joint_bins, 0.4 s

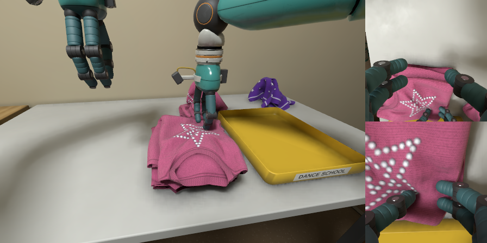R joints 82 37 -71 70 83 -85 49, 547 -125 69, -2 0 -100, 100 -1 -2, 25, tips 0 -22 145, 12 20 146, -12 21 146. L joints 98 44 -75 85 -84 90 62, 506 88 206, 1 0 -100, 100 0 1, 45, tips 0 31 145, 12 -30 146, -12 -30 146. Torso joints 482. Base. Head -9 29. Camera 198 -14 265, 87 -13 -48, -15 -99 0

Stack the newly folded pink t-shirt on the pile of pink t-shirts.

128 127 128 125 128 128 126 49 128 128 128 128 128 128 128 127 128 128 128 128 128 128 128 128 91 128 128 128 128 128 128 128 128 128 128 128 128 128 128 128
